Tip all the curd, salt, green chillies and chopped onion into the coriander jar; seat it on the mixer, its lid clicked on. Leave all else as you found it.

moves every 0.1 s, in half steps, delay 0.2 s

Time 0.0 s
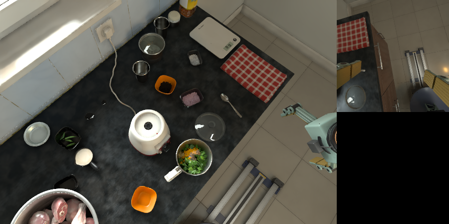C569 R620694301510596527550519416176e590512222

hold
R484496497500496500500
R458490491498492499500
R423482483497486497500
R397476477495482496500
R383472475494478498500
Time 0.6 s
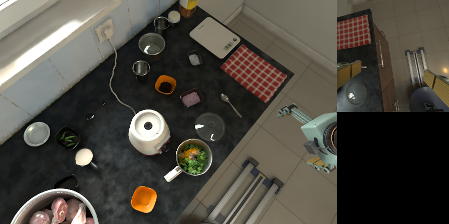C569 R615693300510596527554518417176e588511221

R376472474494476498500
R376474474495474496500
R377476473497472497500
R380478473497472497500
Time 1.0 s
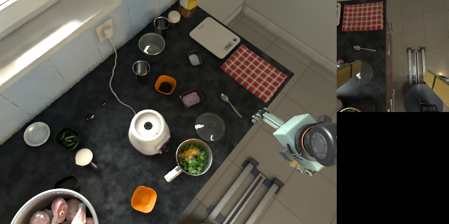C569 R591687295510596526566513426176e575506212

R382478472497472497500
R383478475500472497500
R387480473500472497500
R390482473501472498500
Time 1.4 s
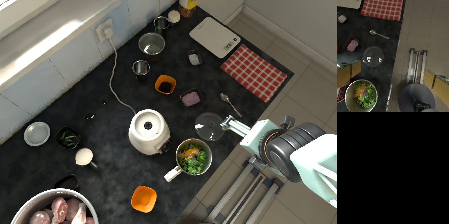C569 R567681290512596527580507440176e564503202

R391482474501472498500
R396480475501472498500
R396482475504472498500
R394482477504472498500
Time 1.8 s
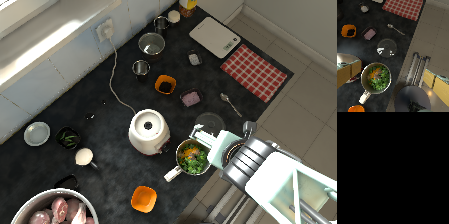C569 R545676284511594532590504457176e557501192

R396480475504472498500
R394480477506472499500
R393480476507472501500
R390478476507472501500
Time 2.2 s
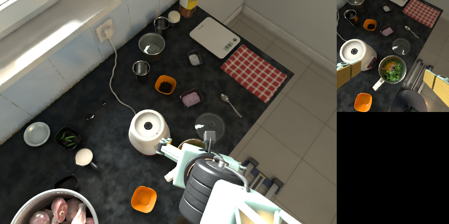C569 R524671280509592538597500475176e552500185

R387478476508472499500
R386478475510474501500
R383476475510474503500
R381474477512474505500
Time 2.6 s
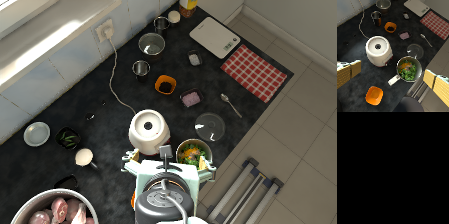C569 R501666274505589546600498493176e548500180

R377474476512474505500
R378474474513474506500
R383474475513476506500
R402476481511480506500
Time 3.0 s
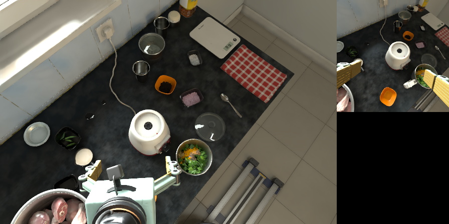C569 R473660268495583556599498512176e541500177

R426484485508486506500
R458490494505492507500
R481496497
R496500502500496503500
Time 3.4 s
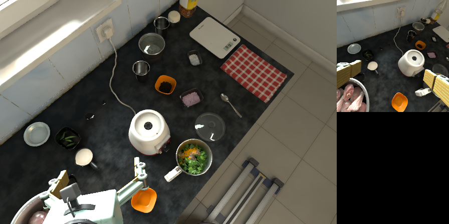C569 R458656265488579560598499521176e537501176

hold
hold
hold
B500498502
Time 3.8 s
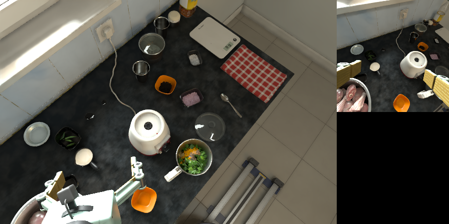C569 R457656265486579560597500523176e537501176

B500493506
B500485513
B500477520
B500469526
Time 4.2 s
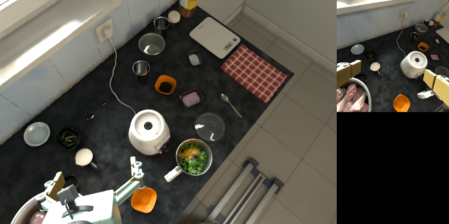C569 R457656265485579560597500524176e537501176

R500500500 B499462532
B498455538
B497449543
B494443547
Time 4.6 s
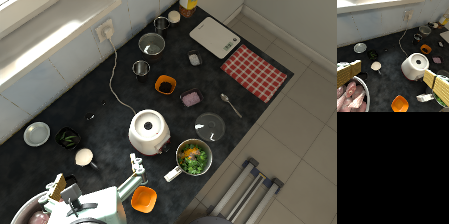C569 R457656265481578559595500531176e543501183

R502500501 B491439551
B489434555
B487432557
B483429559
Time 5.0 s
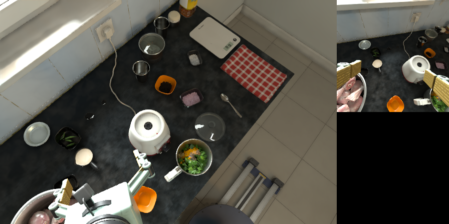C569 R461656265473578556590499544176e557501195

B479429560
B475430560
B473432559
B472434558
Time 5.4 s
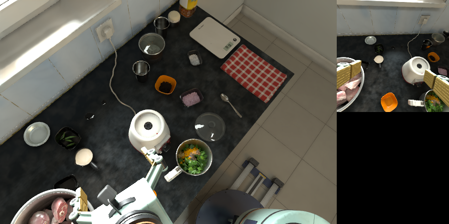C569 R469656263464578551581499559176e574501211

B469438557
B468443554
B469448550
B470454546
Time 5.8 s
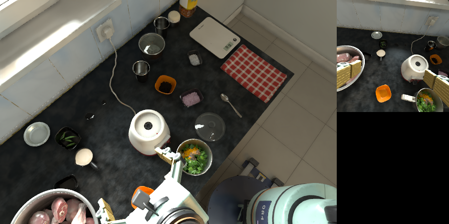C569 R481656259456578544570499572176e594501226

B471460541
B474466536
B478472530
B482479524
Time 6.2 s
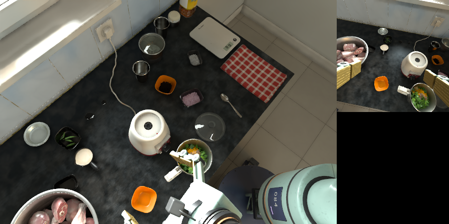C569 R493656256450578537560500580176e610501238

B486485518
B491491512
hold
hold
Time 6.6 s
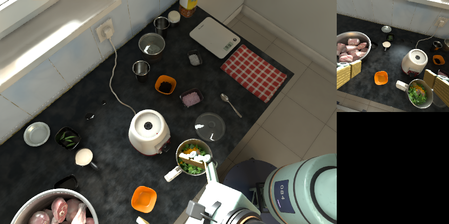C569 R500656253448578534554500584176e619501245

hold
hold
hold
hold
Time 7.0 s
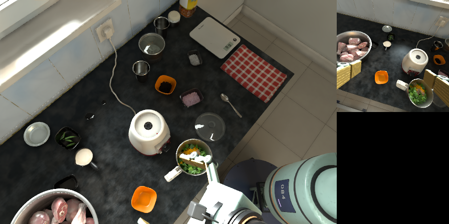C569 R501656253448579533554500584176e620501245

hold
R500508500e500508500
R500520500e500520500
R500534500e500534500
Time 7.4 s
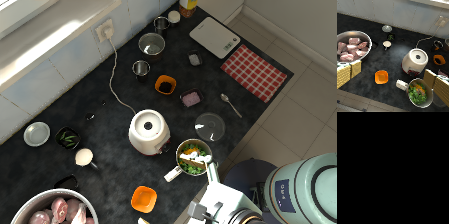C569 R501656253448579533554500584176e620501245

R500546500e496542499
R500556500e490546497
R500552500e494546498
R501542498e503544500
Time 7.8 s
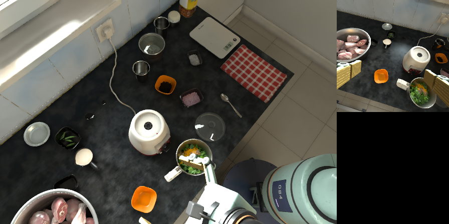C569 R501664253448579533554500584176e619507245

R503542500e503542500
R500540500e502542501
R499544502e500542500
R501540498e502542501
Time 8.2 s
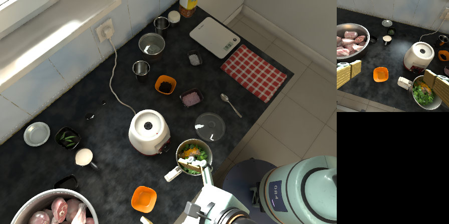C569 R501674253448579533554500584176e619516245

R500542500e502542501
R500540500e500542500
R500542500e500542500
R500538500e504542501
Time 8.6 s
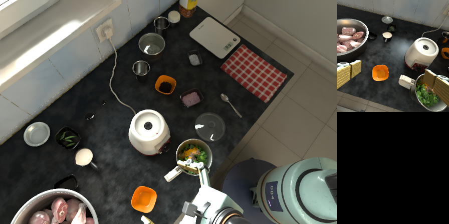C569 R501683253448579533554500584176e619525245

R500526500e513538503
R500512500e510522503
hold
hold
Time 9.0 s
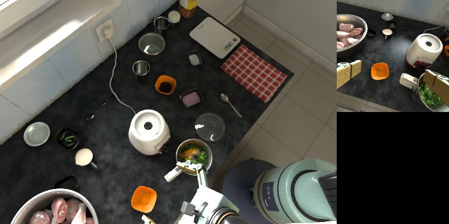C569 R501689253448579533554500584176e620534245

hold
hold
R475504511503502503460
R446510521505502507460
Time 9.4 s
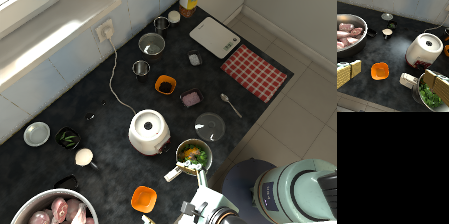C569 R501690253448579533554500584176e620534245

R413518532507504511460
R399518541510504513460
R385518545513504516460
R382518545512504517466
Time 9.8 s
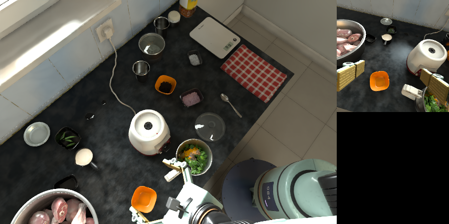C569 R488692258445575537555500583155e610537244

R382518545512504520500
R382518545513504519500
R382518545513504519500
R383518543513502519500
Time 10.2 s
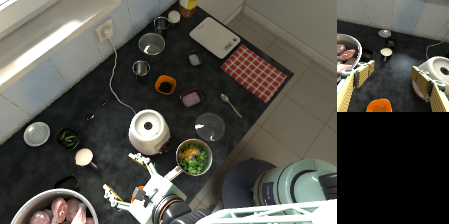C569 R464696267440567544558499581114e588545242

R386518543512502520500
R396516541512502520500
R419512532510502516500
R444508521508500512500
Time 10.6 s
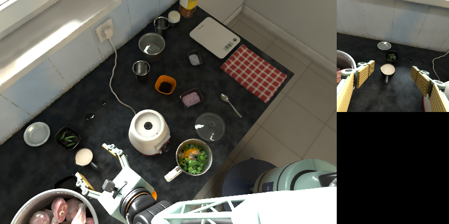C569 R440700276435557550561499579114e567556242

R471502510
hold
hold
hold
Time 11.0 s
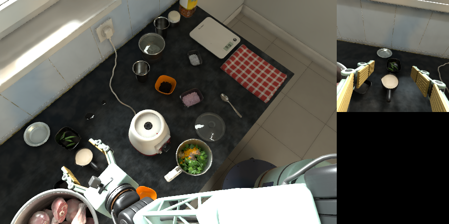C569 R429702279432551553562500579114e556563243

hold
hold
R497518503500500500488
R496540505
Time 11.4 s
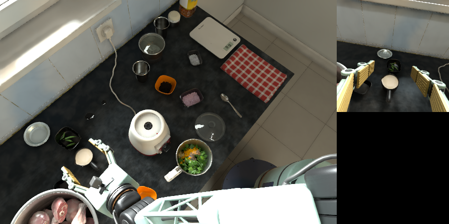C569 R429702279432550553561500579114e556563243

R492564506
R492572506
R491568508
R492556506
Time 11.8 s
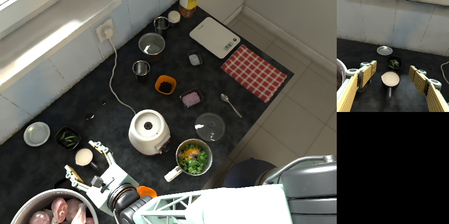C569 R428711280432550553561500579102e550568243

R493546505
R493542505
R493536505
R496530505500500500463
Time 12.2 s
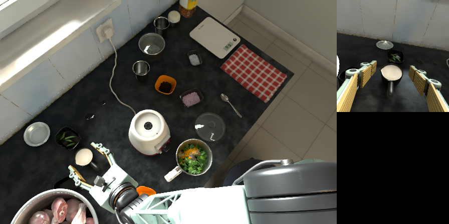C569 R427723282432550553561500579102e541576243

R497520503
R499508502
R500502500
hold
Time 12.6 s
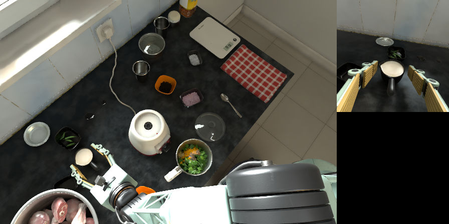C569 R426728283432550553561500579082e536580243

hold
hold
hold
R500482500
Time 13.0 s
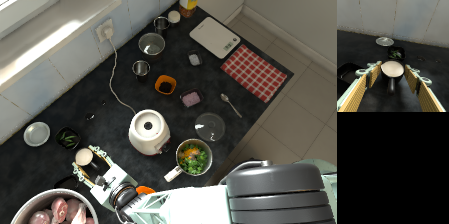C569 R426728282432550553561500579072e536580243

R503460500
R513436497498502499500
R525428495498506499500
R549436491500512500500
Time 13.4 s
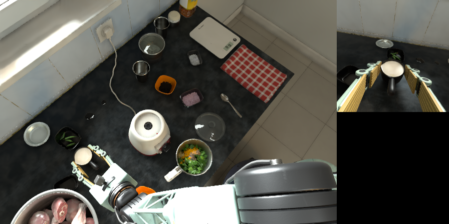C569 R426723282432550553561500579072e539578243

R570450488502518501500
R584462487502524501500
R590468486503526500500
R590472486501526498500
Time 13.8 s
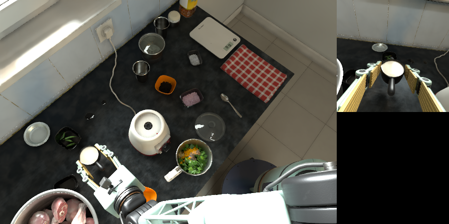C569 R437710281436550558568501573072e550568241

R590472486501526498500
R590472486501528498500
R591472485501528498500
R591472485501526498500
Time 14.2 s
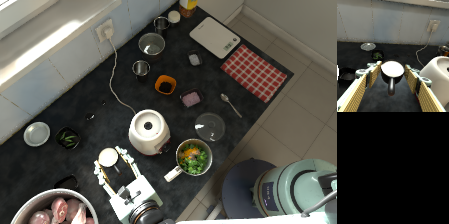C569 R458704278448550569581501559072e562560233

R591472487501526498500
R590472486503526497500
R590472486503526497500
R591472485501528498500
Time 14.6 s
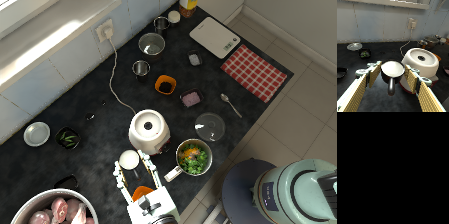C569 R475698275459550576588501547072e569556230

R591472485501528498500
R590472486501526498500
R590474486500526497500
R588480488500524497500
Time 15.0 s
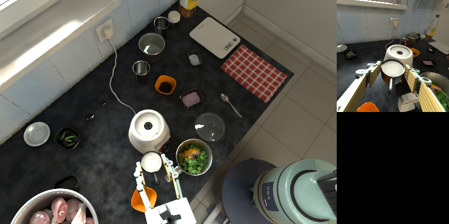C569 R494693272472550582595501532072e577552226

R584486487498522496500
R578492487497520497500
R574496489496520499500
R567502488494516498500
